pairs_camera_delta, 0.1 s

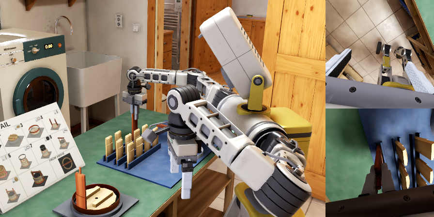R -133 38 1833, -2 94 34, 85 19 -48, 9. L 42 175 944, -2 94 34, -19 -34 92, 110. Base. Camera 1638, 2 -94 -34

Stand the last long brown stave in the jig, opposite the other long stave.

R: position x=-1 y=-2 z=-1 rotation rx=+0.0 ry=+0.0 rz=+0.1 grip=-9 | base forward=+0 left=+0 turn_left=+0.0
